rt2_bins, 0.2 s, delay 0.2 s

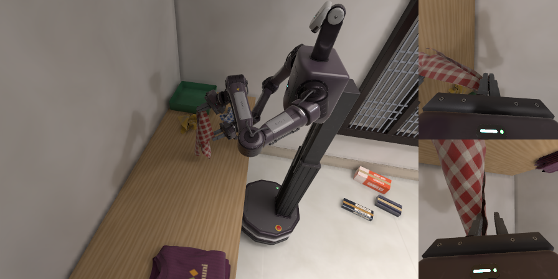R 488 102 271, 78 60 -17, -61 79 0, 26. L 560 125 477, 82 -1 -58, 58 0 82, 2. Base. Camera 347 992 1145, 13 -70 -70, -98 -20 2

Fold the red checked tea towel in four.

0 128 128 128 128 128 128 195 128 128 128 128 128 128 255 128 128 128
